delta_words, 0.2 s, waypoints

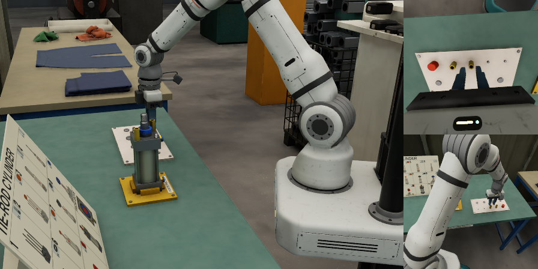R -153 510 1288, 0 100 -1, 34 -1 -94, 23. Base. Camera 573, 0 39 92, 100 -1 0

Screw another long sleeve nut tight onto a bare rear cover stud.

R right 1 down 7 cw 1
